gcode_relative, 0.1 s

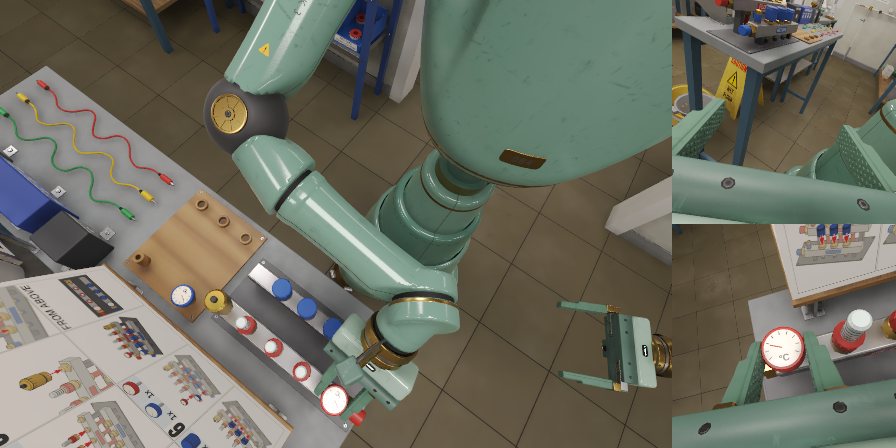R 520 -169 133, 62 -29 -73, -42 -91 0, 38. L 326 215 54, 7 -97 -21, -99 -8 6, 110. Base. Camera 485 -210 673, -38 -5 -92, -26 96 6

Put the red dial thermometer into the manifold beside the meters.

T1 G91 G1 X0.0 Y0.0 Z0.0 A-0.1 B-0.2 C0.0 S47.8
